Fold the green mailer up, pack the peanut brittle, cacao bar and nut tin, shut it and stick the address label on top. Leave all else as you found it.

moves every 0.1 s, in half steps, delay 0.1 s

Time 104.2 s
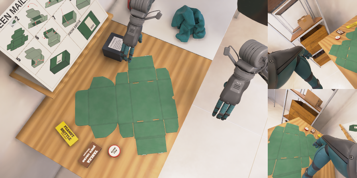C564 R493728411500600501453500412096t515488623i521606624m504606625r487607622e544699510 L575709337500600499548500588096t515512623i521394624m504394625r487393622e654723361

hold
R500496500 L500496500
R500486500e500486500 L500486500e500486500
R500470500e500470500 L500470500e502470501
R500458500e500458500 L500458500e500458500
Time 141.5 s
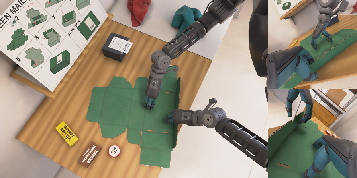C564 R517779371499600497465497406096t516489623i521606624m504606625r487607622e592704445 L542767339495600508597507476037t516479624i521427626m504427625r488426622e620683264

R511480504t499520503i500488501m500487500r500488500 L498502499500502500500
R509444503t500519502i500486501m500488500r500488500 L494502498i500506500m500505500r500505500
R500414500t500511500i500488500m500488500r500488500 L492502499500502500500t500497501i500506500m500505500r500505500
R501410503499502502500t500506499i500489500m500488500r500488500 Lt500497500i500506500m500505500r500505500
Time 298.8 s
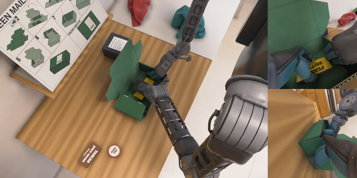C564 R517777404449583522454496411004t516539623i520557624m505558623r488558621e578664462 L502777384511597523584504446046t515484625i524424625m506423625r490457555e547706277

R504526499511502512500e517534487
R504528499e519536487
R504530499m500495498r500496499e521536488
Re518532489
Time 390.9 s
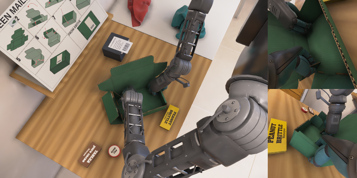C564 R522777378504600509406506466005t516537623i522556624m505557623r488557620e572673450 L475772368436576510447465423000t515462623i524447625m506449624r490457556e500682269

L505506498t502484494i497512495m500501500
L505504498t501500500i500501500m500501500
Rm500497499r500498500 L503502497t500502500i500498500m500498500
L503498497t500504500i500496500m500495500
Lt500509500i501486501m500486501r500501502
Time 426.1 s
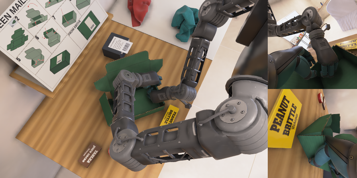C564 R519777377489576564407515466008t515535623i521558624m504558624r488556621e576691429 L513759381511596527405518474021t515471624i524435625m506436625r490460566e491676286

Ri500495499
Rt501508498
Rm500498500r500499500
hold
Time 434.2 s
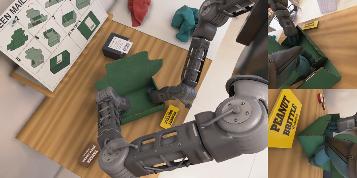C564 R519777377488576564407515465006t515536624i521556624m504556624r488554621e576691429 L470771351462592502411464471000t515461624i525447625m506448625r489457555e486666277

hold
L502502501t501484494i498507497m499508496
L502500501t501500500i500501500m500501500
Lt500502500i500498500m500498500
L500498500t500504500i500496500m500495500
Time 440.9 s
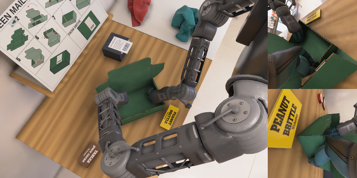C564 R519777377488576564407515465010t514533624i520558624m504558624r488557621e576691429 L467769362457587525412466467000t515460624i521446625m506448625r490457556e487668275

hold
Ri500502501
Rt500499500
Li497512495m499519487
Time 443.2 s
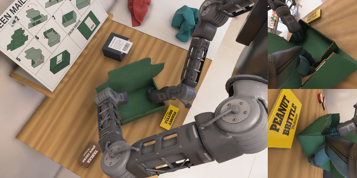C564 R519777377488576564407515465006t516535624i522556624m504556625r488554621e576691429 L467769363457587525412466467000t516461624i524446625m507449625r490457556e487668275

Rm500501500
hold
Ri501502501
hold
Rt500499500
Rt500498501i500506502m500499500r500499500
Rt499498501i499505502m500495500r500495500
hold
Rt500501500i500504501m500499500r500498500
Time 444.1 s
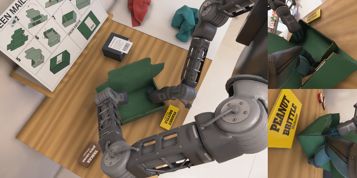C564 R519777377488575565407515466011t515532624i521558624m504557625r488555622e576691429 L467769363457587525412466467000t516461624i524446625m507449625r490457556e487668275

Rt501512497i500497499m500498498
Rt502523492i500492497m500496497 Li497511495m497521485
Rt503527489i500487495m501493496r500498499
Rt503523490m501492496r500496498
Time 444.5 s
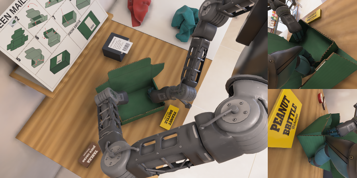C564 R519777377488576564407515465005t515536623i521557624m504556625r488554622e576691429 L467769363457587525412466467000t515461624i523446625m506449625r490457556e487668275

Rt503523490i499488495m501491496r501495498
Rr501495498
Rt502523490
Rt502522491i500489496m500492496
Rt501511496i500495498m500496498r500498499
Rt501500500i500501500m500501500r500501500
Rt500498500i500503500m500503500r500503500
Ri500502500
hold
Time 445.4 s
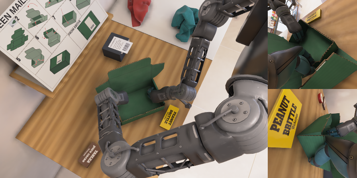C564 R519777377488576564407515465008t516535624i520558624m504557625r488555622e576691429 L467769363457586525412466467000t515461624i523446625m506449625r490457556e487668275

Lt499468484i499510496m497522484
hold
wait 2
Rt500498501i501505502m500496501r500495500
hold
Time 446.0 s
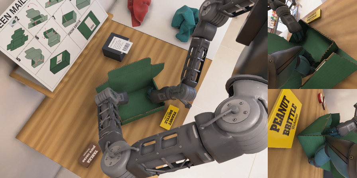C564 R519777377489576564407515466010t515534624i520559624m504558625r488556621e576691429 L467769363457587525412466467000t515461624i524446625m506449625r490457556e487668275

Rm500495500
Rt501509498i501500500m500499499r500502500
Rt502520493i500495498m500497497
Rt503528488i499489495m500494495
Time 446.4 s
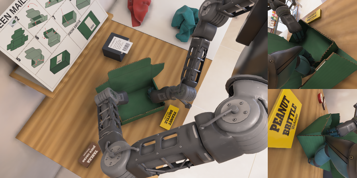C564 R519777377488575564407515465008t516535624i521559624m504556626r487554622e576691429 L467769363457587525412466467000t515461624i524446625m506449625r490457556e487668275

Rt502524490i499489496r500498499
Rt502524490i499489496m501491496r501495498
hold
Ri500489496
Rr500497499
Rt502515495i500494498m500495498r500498499
Rt500503499i500499499m500499499r500499500
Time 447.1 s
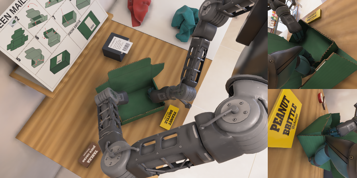C564 R519777377489576564407515466005t515537624i520557624m504556625r487554622e576691429 L467769363457587525412466467000t515461624i524446625m506449625r490457556e487668275

Rt500498500i499502500m500502500r500502500
Rm500502500 Lt499468485i498509497m497523483
Rr500502500
hold
hold
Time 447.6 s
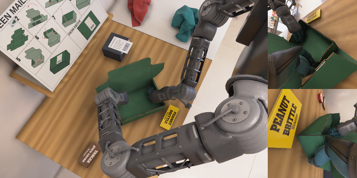C564 R519777377489576564407515466009t515534624i519559624m504558625r487556622e576691429 L467769362457587525412466467000t515461625i524446625m506449625r490457556e487668275

hold
Rt500498501i502505502m500495500r500495500
hold
Rt500501500i501503501m500499500r500499500
Rt501513496i500497499m500499498r500502500
Rt503524491i500492497m500496497
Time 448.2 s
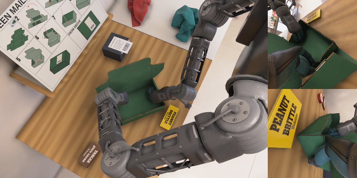C564 R519777377488576564407515465010t515533624i520559624m504556626r487554622e576691429 L467769362457587525412466467000t515461625i524446625m506449625r490457556e487668275

Rt503526489i500488496m501493496r500500499
Ri500490496r500498499
Rt503524490i500490496m501491496r501495498
Rr501496498
Ri499490496
Rr500497499
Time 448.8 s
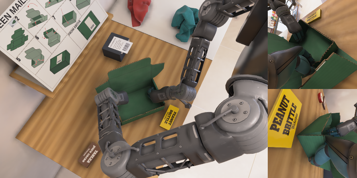C564 R519777377489576565407515466004t516537623i521557623m505556625r488554621e576691429 L467769362457587525412466467000t515461625i524446625m506449625r490457556e487668275

R503504499500502500500t502515495i499494498m500495498r500498500
R503500499497508501500t500503500i501499500m500499500r500499500
R500494500497512501500t500498500i501502500m500502500r500502500
R498490499497516501500
R496490499497516501500
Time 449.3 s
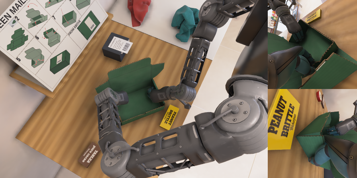C564 R519777377491577564406515470007t515536624i521559624m505558626r487556622e577692428 L467769362457587525412466467000t515461625i524446625m506449625r490457556e487668275

hold
R497498501
Rr501498499
Rm500498499r501497499
Rt500497501i500500502m499499500r500498499
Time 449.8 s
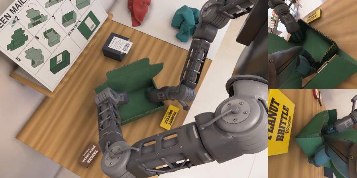C564 R519776377494577563404513475010t515535623i521559624m505559625r488559622e577692428 L467769362457587525412466467000t515461625i524445625m506449625r490457556e487668275

Rm499500500r500499499
Ri500499501
Ri500495500
Rt501510497i500495498m500496498
Rt502522492i499489496m501493497r500497499
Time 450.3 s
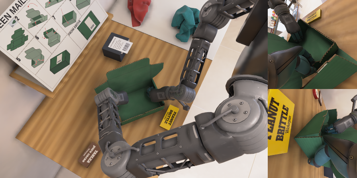C564 R519776377494577563404513475013t515532624i521559626m504560626r488559622e577692428 L467769362457587525412466467000t515461625i524445625m506449625r490457556e487668275

Rt504532486i499483492m501489495r500495498
Rt503527488i499482492m501489495r500494498
Rt503525488
hold
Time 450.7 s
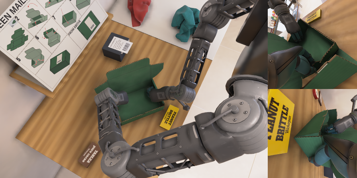C564 R519776377494577563404513475004t516539623i523557625m504558625r487558621e577692428 L467769362457587525412466467000t515461625i524445625m506449625r490457556e487668275

hold
R502500501496496505500e498496512
R504498501493488514500
R506496500492486518500
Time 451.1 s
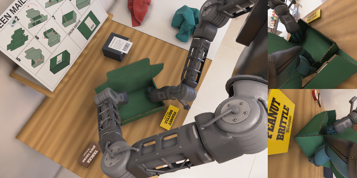C564 R519776377491578563404511473004t517538623i524557625m504558625r487558621e577692429 L467769362457587525412466467000t515461625i524445625m506449625r490457556e487668275

R507496498491484520500
R508498496490480522500
R509498499490478524500
R511496498491478526500t500528487m500493497r501495498
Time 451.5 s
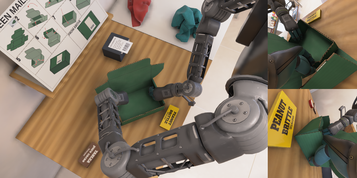C564 R519775377471579554408493461004t518536623i524555624m504556624r487557621e580691434 L467769362457587525412466467000t515461625i524446625m506449625r490457556e487668275

R512496496493478525500
R511496493496484518500t499531485i497489495m500496498
Lt498468484i499507497m497523482
Ri497488494
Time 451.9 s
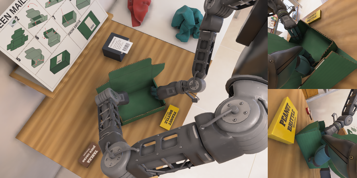C564 R520775377457577547414480453005t518535624i523554624m504555624r488556621e583690439 L467769362457587525412466467000t515461625i524446625m506449625r490457556e487668275

hold
hold
R503502499513498506500
R500508500521500507500t499531485
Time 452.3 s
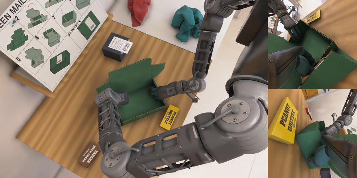C564 R520775377457577547414480453005t518535624i522554624m504555624r488556621e583690439 L467769362457587525412466467000t515461625i524446625m506449624r490457556e487668275

R500512500521500505500
R502518501520500505500t501531485m500494497r500497499e491512470
R503524499521500505500
R501528498523502506500
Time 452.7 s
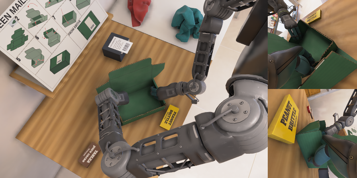C564 R520775377458575551413482454005t518535624i522554624m504555624r488556621e582690437 L467769362457587525412466467000t515461625i524446625m506449624r490457556e487667275

hold
hold
hold
R503530499528500505500t500529487i498489495m501495497
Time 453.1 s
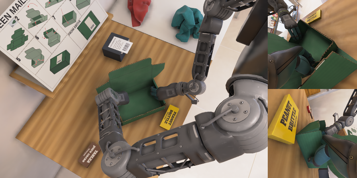C564 R520775377458574552413482454005t519534624i522553624m504555624r488556621e582690436 L468769362457587525412466467000t515461625i524446625m506449624r490457556e487667275

R503534499530500506500t500526489i498491496m501496498
R501538498531500508500t499523491i499493497m500497498r500498499
R503542499t499521492m500498499e508532446
R503544499533502507500t498521492i500495498e516536442
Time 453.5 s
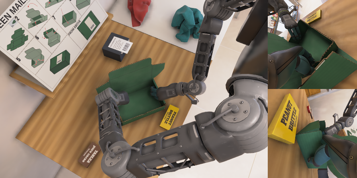C564 R519775377456573552413481454006t519533624i520553623m504554624r487555621e582691436 L468769362457587525412466467000t515461625i524446625m506449624r490457556e487667275

R503548499537502508500t498520493m500499499e515536437
Rt498519493i500496498
R498500495501500503500r500499500 L500500494500500500500
hold
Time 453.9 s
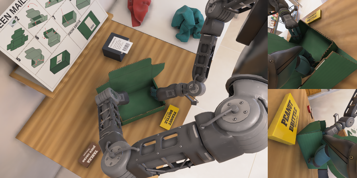C564 R519775377458574552413482454006t517532624i521553623m504554623r487555621e584692435 L468769362457587525412466467000t515461625i524446625m506449624r490457556e487667275

Ri499494498m500497499
Rt500518494i499493498r501497499 Lt499467484m497521484
hold
hold
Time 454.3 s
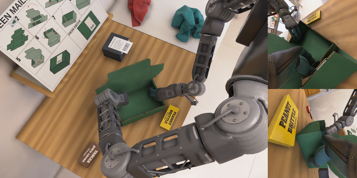C564 R519775376457574551413481455006t517534624i521554624m504555624r487557622e584692435 L467769361457587525412466467000t515461625i524446625m506450624r490457556e487668274

Rt501522492i500491496m501495498r500496498 Lt498476490i499505498m498516490
Rt502531487i499486494m501493497r500495498 Lt499493498i500502500m499505498
Rt502532485i499486493m501492496 Lt500501500i500499500m500499500
Rt502533485i499485493m500492496r501495498 Lt500503500i500497500m500496500
Rt502532485 Lt500505499i500494499m501492500r500500501
Lt499512499i501487500m500484501r500502505
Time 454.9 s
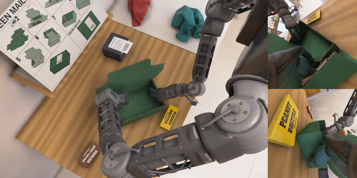C564 R519775376457574552413481454005t517535624i521553624m504555624r487556621e584692435 L467769361457587525412466467002t516464625i524444625m506449623r490457556e487667274

R502504501504500501500 Lt499512499i500489501r500501505
Lt499507500i499493501r500501505
Lt500501500i499499500m500496501r500501505
Lr500501505
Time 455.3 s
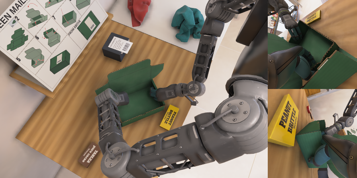C564 R519775376457573552413481454004t517535624i524553624m504555624r488556621e584692435 L467769361457587525412466467026t515475624i525433625m506435624r490459560e487667274

Lr500501504
hold
L500496500
Ri496484492m501491496 L502482501
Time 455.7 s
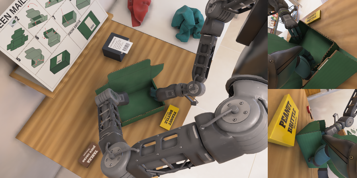C564 R519775376457573552413481454004t517535624i524553624m504555624r488556621e584692435 L467769362457587525412466467026t515474624i524433625m506433625r490460565e487667274

L503468499
L503462499
L503460497
L505454498499498496500
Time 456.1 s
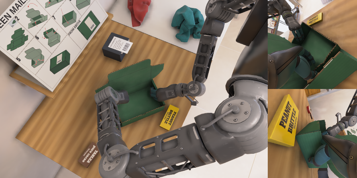C564 R519775376457573552413481454004t517535624i521553624m504555624r488556621e584692435 L468763362457587525412466467026t515474624i524433625m506433625r490460566e486665272

L504448493498498489500
L506446489498496480500
L508448484499494472500
L508452482498492470500
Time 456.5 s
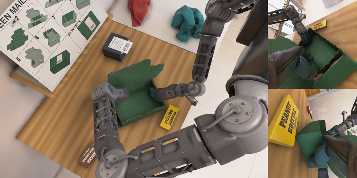C564 R519775376457574552413481454004t517535624i521553624m504555624r488556621e584692435 L469752360463590523410472466026t515474624i524433625m506433625r490460566e485660268

L508454484496492467500e494482492
L506454483496494467500
L505460485497494472500
L503476491499496483500
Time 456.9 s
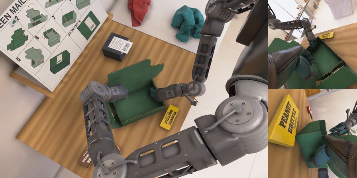C564 R519775376457574552413481454004t517535624i521553624m504555624r488556621e584692435 L472742356484597520408492461026t515474624i524433625m506433625r490460566e484657265

hold
hold
L503502499
Lt500501500i500497501
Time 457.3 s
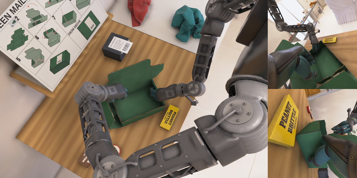C564 R519775376457574552413481454004t517535624i521553624m504555624r488556621e584692435 L472739355491598519408499460026t515474624i524433625m506433625r490460566e484656264

Lt500510502i500487503m500493502r500501506
Lt500524502i499477503m499480503r499500526
Lt500533499i498468499m498473502r498474551
Lt500529497i497477497m498471499r497437549
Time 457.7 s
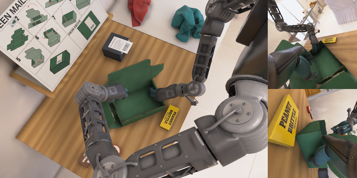C564 R519775376457574552413481454004t517535624i521553624m504555624r488556621e584692435 L472739355491598519408499460045t515483626i524420628m506425627r490462574e484656264

Li498484496m498478497r498434529
Rt503531486r501494497
hold
Lr500496499
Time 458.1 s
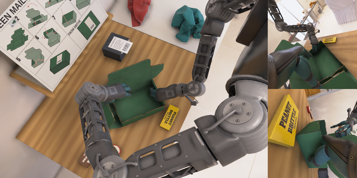C564 R519775376457574552413481454004t517535624i521553624m504555624r488556621e584692435 L472739355491598519408499460096t515512623i521395624m504395626r487397623e484656264

hold
L500500500e504510499
Le513528498
Le522540497
